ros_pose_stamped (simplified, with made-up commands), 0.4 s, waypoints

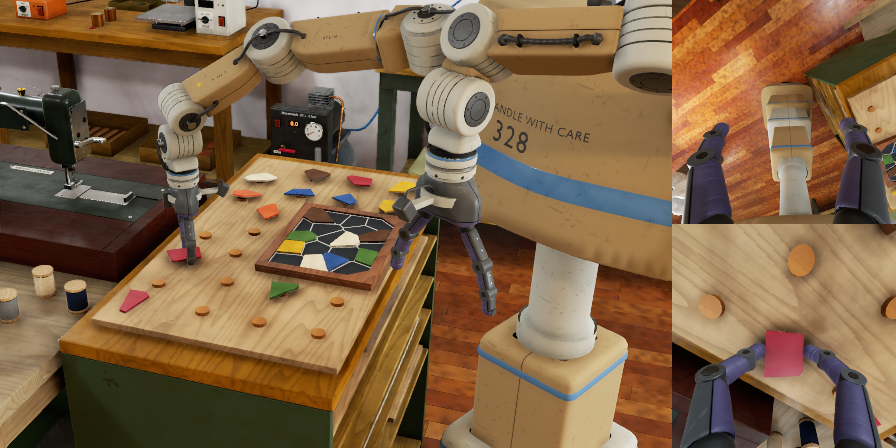R 257 -680 31, 0 0 -100, 45 89 -1, 43, tips 0 -30 146, 0 30 147. L 346 18 304, 0 0 -100, 0 -100 0, 126, tips 0 75 146, 0 -74 147. Base. Camera 1090 588 853, -62 -64 -45, -72 69 1
right_pose: {position: {x: 0.2569, y: -0.6802, z: 0.0313}, orientation: {x: -0.231, y: -0.973, z: 0.002, w: 0.002}}
right_gripper: {position: 0.0432}
right_thumb: {thumb_x: 0.0000, thumb_y: -0.0298, thumb_z: 0.1460}
right_index: {index_x: 0.0000, index_y: 0.0300, index_z: 0.1469}
left_pose: {position: {x: 0.3462, y: 0.0180, z: 0.3036}, orientation: {x: -1.000, y: 0.000, z: 0.001, w: 0.001}}
left_gripper: {position: 0.1261}
left_thumb: {thumb_x: 0.0000, thumb_y: 0.0746, thumb_z: 0.1460}
left_index: {index_x: 0.0000, index_y: -0.0741, index_z: 0.1465}
base: {forward: 0.0000, left: 0.0000, turn_left: 0.000}

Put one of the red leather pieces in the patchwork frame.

right_pose: {position: {x: 0.2467, y: -0.6667, z: 0.0576}, orientation: {x: -0.120, y: -0.993, z: 0.002, w: 0.002}}
right_gripper: {position: 0.0401}
right_thumb: {thumb_x: 0.0000, thumb_y: -0.0296, thumb_z: 0.1459}
right_index: {index_x: 0.0000, index_y: 0.0286, index_z: 0.1468}
